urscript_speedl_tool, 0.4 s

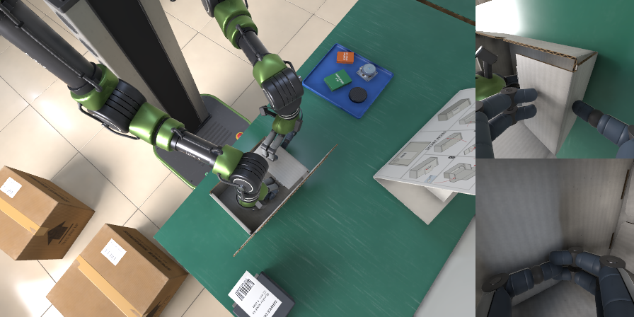R 10 846 168, 42 89 17, 64 -42 64, 0, tips 0 0 124, 12 2 125, -12 1 128. L 35 768 275, -23 82 -53, 59 55 59, 42, tips 0 30 129, 12 -29 131, -12 -29 131. Base. Camera 846, -10 94 32, 99 11 0

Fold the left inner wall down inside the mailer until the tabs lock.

speedl(in_tool([0.000, 0.000, 0.000, 0.00, 0.00, 0.00]), a=5) # right
rq_move(254) # right
set_thumb([0.000, 0.007, -0.003]) # right
set_index([0.000, -0.005, -0.005]) # right
set_middle([0.000, -0.005, -0.005]) # right
speedl(in_tool([0.012, 0.028, 0.055, -0.32, 0.01, 0.06]), a=5) # left
rq_move(168) # left
set_thumb([0.000, 0.000, 0.000]) # left
set_index([0.000, -0.003, 0.000]) # left
set_middle([0.000, 0.000, 0.000]) # left
set_base([0.000, 0.000, 0.000])
